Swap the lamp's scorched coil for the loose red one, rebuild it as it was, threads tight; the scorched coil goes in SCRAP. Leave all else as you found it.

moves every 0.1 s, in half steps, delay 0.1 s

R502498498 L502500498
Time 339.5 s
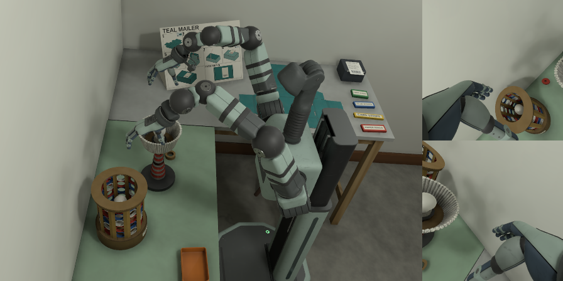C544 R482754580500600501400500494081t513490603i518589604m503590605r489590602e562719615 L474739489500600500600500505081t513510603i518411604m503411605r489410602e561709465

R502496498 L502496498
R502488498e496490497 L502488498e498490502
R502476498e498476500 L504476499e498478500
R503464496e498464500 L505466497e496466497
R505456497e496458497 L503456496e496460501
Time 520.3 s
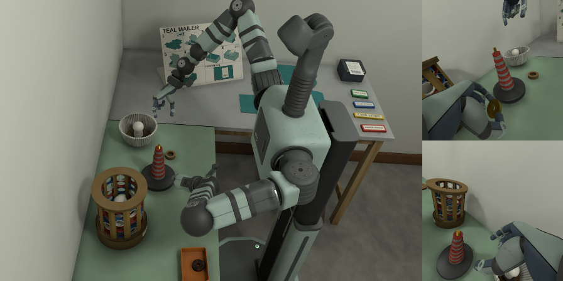C544 R484780565513587453402504479032t513509605i512570606m505537562r492533555e548687609 L507814511507587548596508473017t514481591i514442592m505462553r492464547e515740417

R534528478476522465500 L504498489542486493500
R539532474472526461500 L504496489542486493500
R541534475472526461500 L504498489542486491500
R543534473472526461500 L504498489542486491500
R542534471472526461500 L504500489540486493500
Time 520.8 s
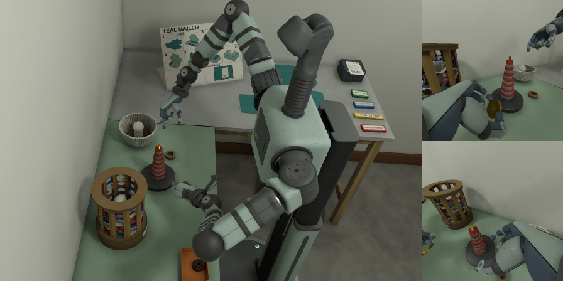C544 R494788558526567430406534497032t512509605i512570606m505537562r492533555e544692610 L508812508504560580599508489017t514481591i514442592m505462553r492464547e524753408

R540534470473526459500 L504500489540486493500
R538534468471526458500 L504500489538488492500
R534534465472526461500 L506498491532490493500e533540498
R529534460472526461500 L505498493525492494500
R524534453472526461500 L503500494519494497500
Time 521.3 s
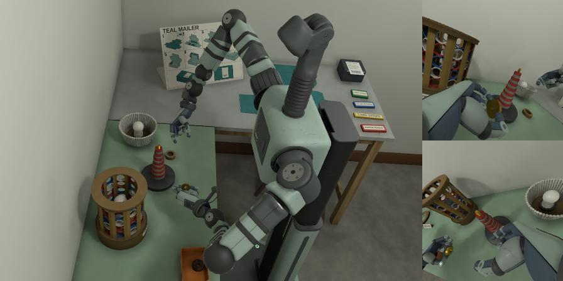C544 R503796549526536410425566505032t513509605i512570606m505537562r492533555e544705615 L508811506497530595600502502017t514481591i514442592m505462553r492464547e533765406

R521534451472526461500 L501500496513496498500
R517536450474526461500 L502500498506498499500
R515536448474528461500
R516536446474526461500
R516536444472526463500
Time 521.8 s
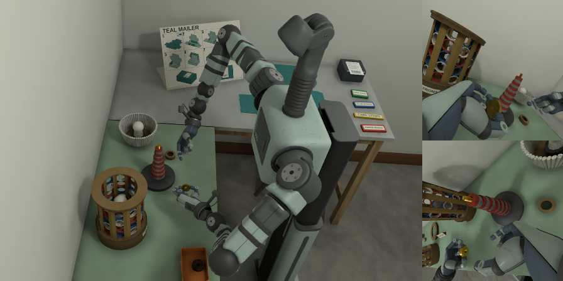C544 R507803537513508401451587500032t513508605i512570606m505537562r492533555e541722616 L508811505494521598600500506017t514481591i514442592m505462553r492464547e536768407

R518534444472526463500
R517532448476524463500
R516526456479520468500
R514522464482518475500
R510516475489512484500
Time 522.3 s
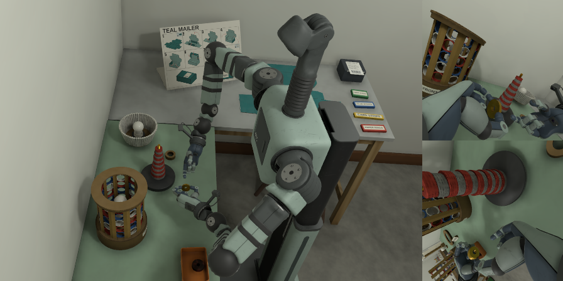C544 R510812522486482403485598484032t513508605i512570606m505537562r492533555e530737609 L508811505494521598600500506017t514481591i514442592m505462553r492464547e536768407

R507510483493508491500
R504504490497504495500
hold
hold
R502498500
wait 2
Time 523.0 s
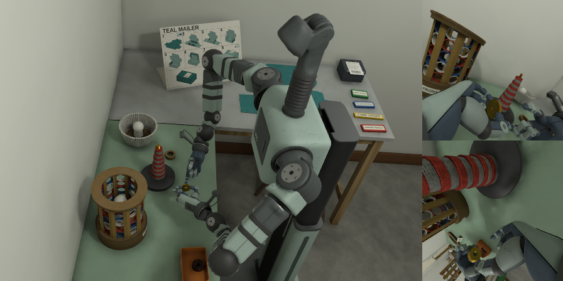C544 R511814518477477405493597478032t513508605i512570606m505537562r492533555e529743606 L508811505494521598600500506017t514481591i514442592m505462553r492464547e536768407

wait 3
R501498494t500501500
R500498488t500505500i500496500
R499498480t500501500i500499500
R499496471t500502500i500498500
R498496467t500499500i500501500
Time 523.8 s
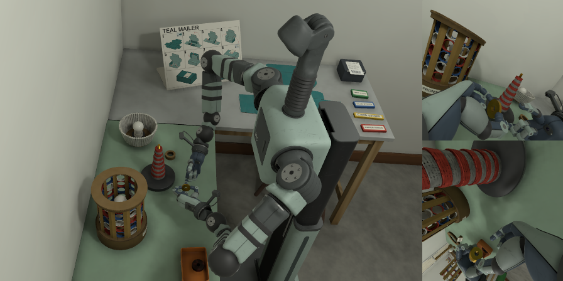C544 R511814515478477405493597478029t513511605i513568606m505537562r492533555e528743605 L508811505494521598600500506017t514481591i514442592m505462553r492464547e536768407

R498496467
R497496469
R499494471
R502496478
R503496482
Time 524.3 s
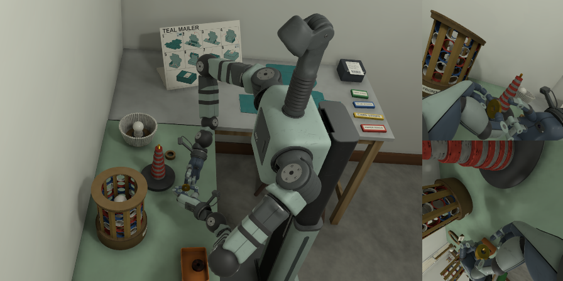C544 R510813508478477405493597478030t513510605i512569606m505537562r492533555e524745601 L508811505494521598600500506017t514481591i514442592m505462553r492464547e536768407

R503496484
R502496486
R502498490
R501498492
hold
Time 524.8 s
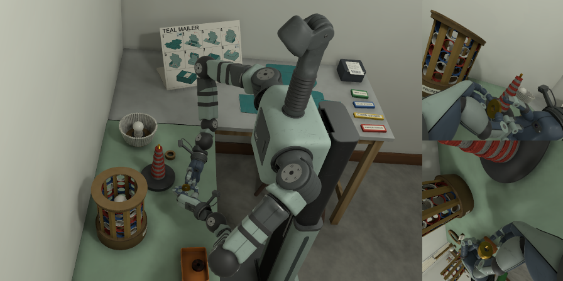C544 R510813504478477405493597478030t513510605i512569606m505537562r492533555e522746599 L508811505494521598600500506017t514481591i514442592m505462553r492464547e536768407

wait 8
R502498498t500503500i500498500
R502498498502498500500
R503498496t501508499i501493499m500500498r500501499
Rt500501500i500498500m500500501r500500501
R503498496500500502500t500503500i500496500m500500501r500500501
